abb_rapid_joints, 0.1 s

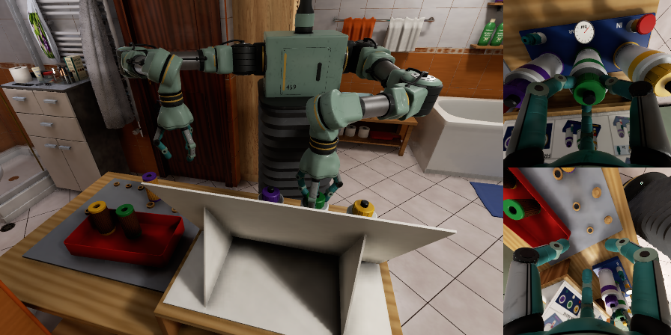R joints 102 76 -94 119 -123 116 79, 384 -399 249, 0 0 -100, -26 96 0, 61, tips 0 -39 147, 34 19 146, -33 19 146. L joints 86 5 -86 76 -131 113 131, 532 -32 189, -1 0 -100, -14 99 1, 38, tips 0 29 146, 22 -13 145, -23 -14 146. Torso joints 436. Base. Camera 1042 -192 626, -83 0 -55, 1 100 -2
T_ROB_R: MoveAbsJ [101.5,76.0,-94.2,118.8,-123.1,116.2,78.9], vmax, fine, tool0;
T_ROB_R: g_MoveTo 61.1;
T_ROB_R: Set_thumb [0.0,-38.8,146.6];
T_ROB_R: Set_index [33.8,19.4,146.3];
T_ROB_R: Set_middle [-32.9,19.1,146.1];
T_ROB_L: MoveAbsJ [86.4,5.3,-86.5,75.5,-131.1,112.9,131.1], vmax, fine, tool0;
T_ROB_L: g_MoveTo 38.2;
T_ROB_L: Set_thumb [0.0,28.6,145.8];
T_ROB_L: Set_index [21.7,-13.3,145.0];
T_ROB_L: Set_middle [-23.1,-14.3,146.0];
Set_torso [435.6];
Set_base [0.0,0.0,0.0];

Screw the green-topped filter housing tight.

T_ROB_R: MoveAbsJ [101.5,76.1,-94.2,118.8,-123.1,116.2,78.8], vmax, fine, tool0;
T_ROB_R: g_MoveTo 61.4;
T_ROB_R: Set_thumb [0.0,-39.3,146.5];
T_ROB_R: Set_index [34.0,19.5,146.3];
T_ROB_R: Set_middle [-32.6,18.7,146.2];
T_ROB_L: MoveAbsJ [89.4,5.3,-91.4,75.4,-124.2,107.6,96.3], vmax, fine, tool0;
T_ROB_L: g_MoveTo 23.2;
T_ROB_L: Set_thumb [0.0,-1.4,129.8];
T_ROB_L: Set_index [-11.3,6.7,120.9];
T_ROB_L: Set_middle [12.9,7.7,119.0];
